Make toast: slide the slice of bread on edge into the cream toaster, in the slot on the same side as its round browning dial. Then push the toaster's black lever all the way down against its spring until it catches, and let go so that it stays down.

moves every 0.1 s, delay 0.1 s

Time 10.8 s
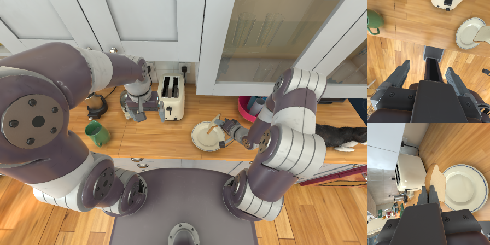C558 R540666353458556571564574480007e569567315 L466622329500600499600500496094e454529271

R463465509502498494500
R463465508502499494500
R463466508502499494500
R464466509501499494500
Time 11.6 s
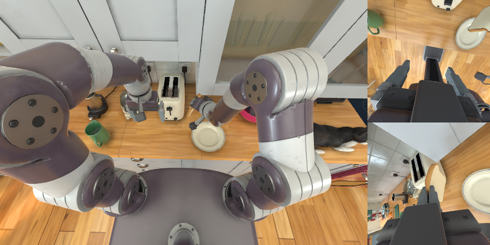C558 R510639364470561573581557486007e538541295 L467622329500600499600500496094e454529271

R476490526503498485500
R478494530503498483500
R479496531503498483500
R479496531504498483500
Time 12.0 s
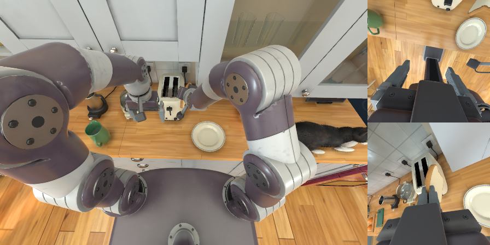C558 R499636376482564575593537490007e530542296 L467622329500600499600500496094e454529271

R480496530504498483500
R482496529504498483500
R485496526504499485500
R488497521503499487500
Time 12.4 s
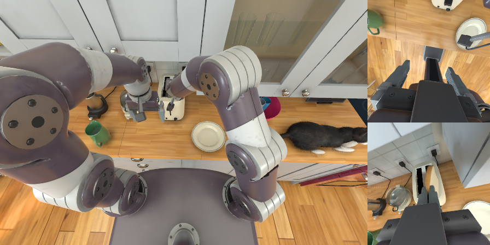C558 R490634390496563577599512495007e520547303 L467622329500600499600500496094e454529271

R493497514502499491500
R497497508502500494500
R500498504
hold
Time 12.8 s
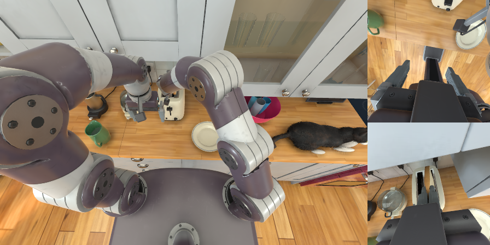C558 R486634395503562579600500496007e515552307 L467622329500600499600500496094e454529270

hold
hold
hold
hold
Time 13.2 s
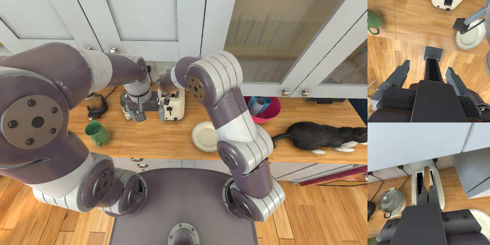C558 R486634396503562579600500496007e515552307 L467622329500600499600500496094e454529271

R502498499
R503498498
R502499498
hold
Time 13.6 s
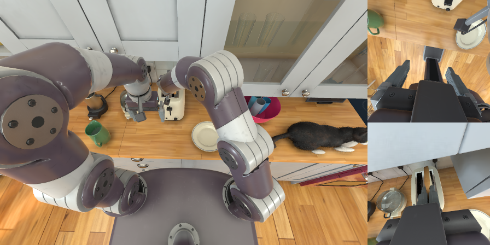C558 R487634396503561579600500496007e515552307 L467622329500600499600500496094e454529271

hold
hold
R501500503
R501502507
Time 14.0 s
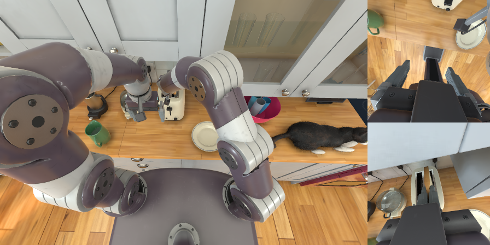C558 R487634396503561579600500496007e515552307 L467622329500600499600500496094e454529271

R501506513
R500509518
R500510519
R500511519500499500500
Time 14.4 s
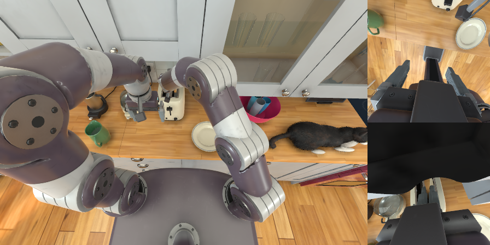C558 R486638403503562579600500496007e514556312 L467622329500600499600500496094e454529271

R500513515
R500515509
R500516505
R501518504
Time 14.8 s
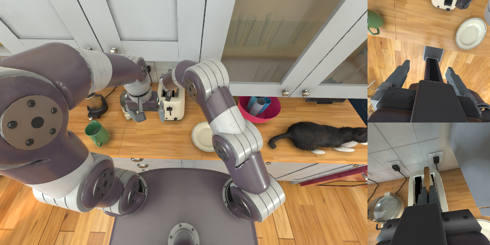C558 R486644409503562578600500497007e513563317 L467622329500600499600500496094e454529270

R501519504
R501520504
R502520502
R502519501
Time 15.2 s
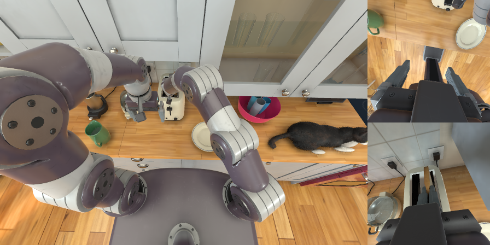C558 R487654411503562578600500497007e512570321 L467622329500600499600500496094e454529270

R502517500
R502515499
R502510499
R502506499500500500540
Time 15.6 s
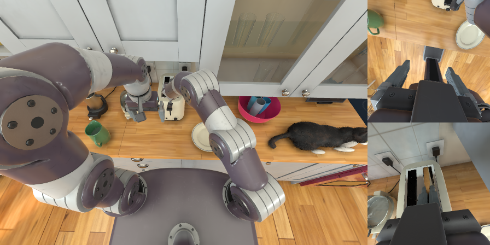C558 R487662412503562579600500497007e511576324 L467622329500600499600500496094e454529270

R502503498500500500540
R501500498500500500539
hold
hold
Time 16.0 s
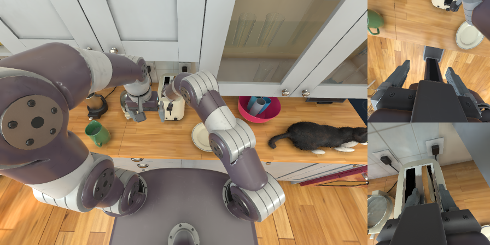C558 R487662412503562578600500497051e510577324 L467622329500600499600500496094e454529270

hold
hold
R501498495501499500500
R500496488502497500500
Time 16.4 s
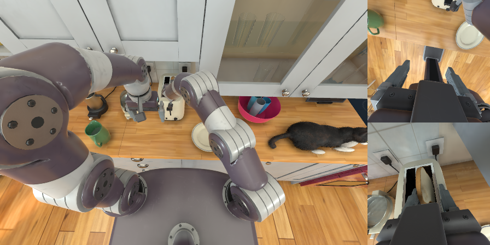C558 R487662411502561579600500497051e511576324 L467622329500600499600500496094e454529270

R500493479502495501500
R500491473503494501500
R499492470504492501500
R497494469505490501500
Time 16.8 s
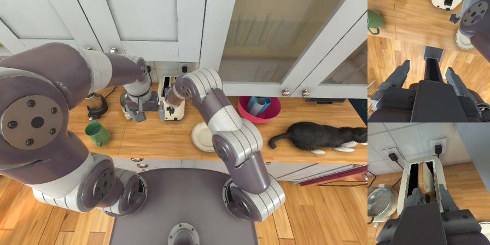C558 R487660402495558581600501505051e511571320 L467622329500600499600500496094e454529270

R495496471506488501500
R493498473507486501500
R491499474507485501500
R490500475507485502500
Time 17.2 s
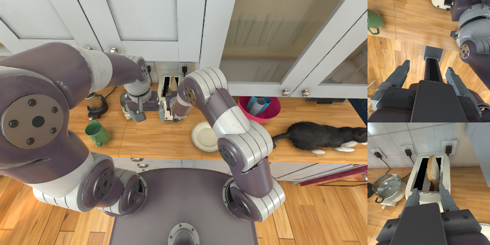C558 R484658390478550584597501525051e513567316 L467622329500600499600500496094e454529271

R491503476507485502500
R493506479506487501500
R495511486504491501500
R497515492502494501460
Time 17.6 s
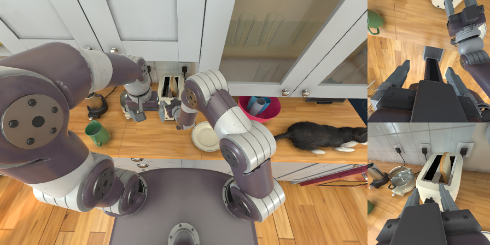C558 R480660381461542582590500544051e513569316 L467622329500600499600500496094e454529271

R499514497501497501460
R501511500501499500463
R501505500
hold
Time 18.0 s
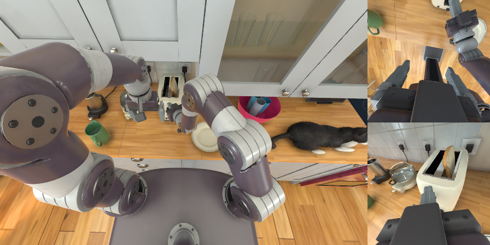C558 R479666380457541581588500547000e513575319 L467623329500600499600500496094e454529271

hold
hold
R500501499
R499505499
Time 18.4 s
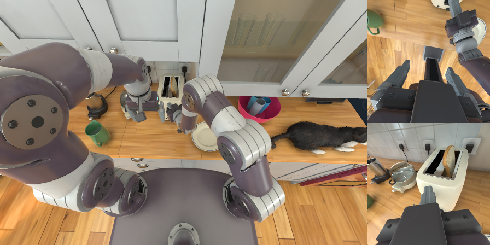C558 R479667380457541581588500547000e512576319 L467622329500600499600500496094e454529271

R498509499
R498513498
R499517498
R500520498
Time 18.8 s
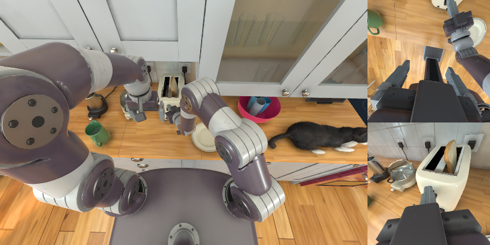C558 R478672380457540581588500547000e511581321 L467622329500600499600500496094e454529271

R501525498
R501527498
R501527498
R501527498
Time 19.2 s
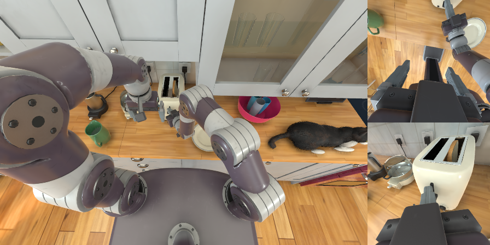C558 R477680380457539581588500547000e509588323 L467622329500600500600500496094e454529271

R501525498
R502521497
R502516497
R501507500
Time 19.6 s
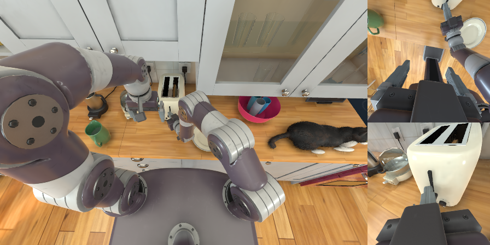C558 R478689379457540581588500547000e508596324 L467622329500600499600500496094e454529271

R501503499
hold
hold
R501503498
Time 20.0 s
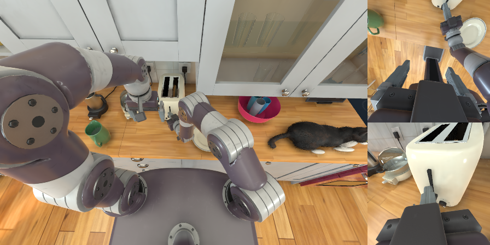C558 R478689380457540581588500547000e508598325 L467622329500600499600500496094e454529271

hold
R501499497
R501494495499500500511
R501484493499500500500
R500473491500500500528
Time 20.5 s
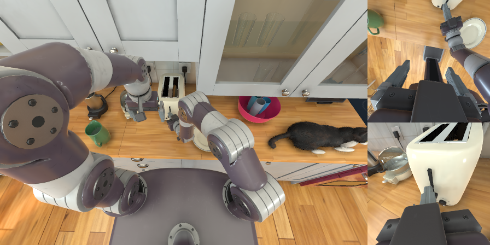C558 R478688379457540581588500547002e508596324 L467622329500600499600500496094e454529271

R500464489
R500457488500500500520e501458489 Le500499500
R500452488
R500449489500500500509
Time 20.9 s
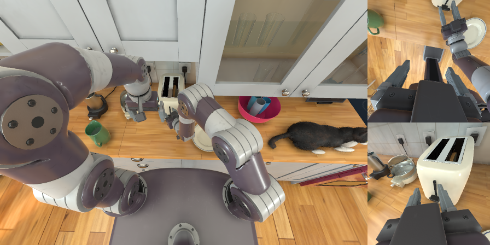C558 R478674375457541581588500547050e509582320 L467623329500600499600500496094e454529271

R500449489
R500453489
R501465492
R500476495
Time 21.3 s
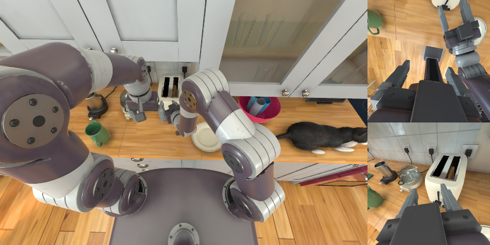C558 R477653370457541581588500547059e512562310 L467623329500600499600500496094e454529271

R500487497
hold
hold
hold
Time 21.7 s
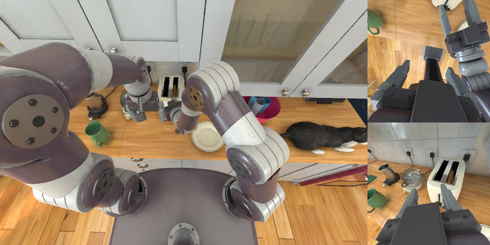C558 R477647369457541581588500547059e514557306 L467623329500600499600500496094e454529271

hold
hold
hold
hold
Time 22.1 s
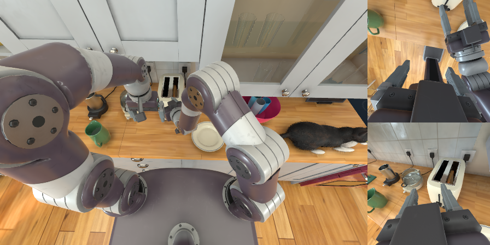C558 R477647369457541581588500547059e514557306 L467623329500600499600500496094e454529271

hold
hold
hold
hold
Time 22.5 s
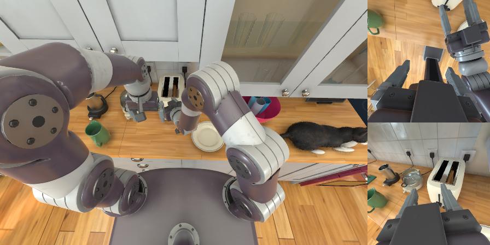C558 R477647369457541581588500547059e514557306 L467623329500600499600500496094e454529271

done
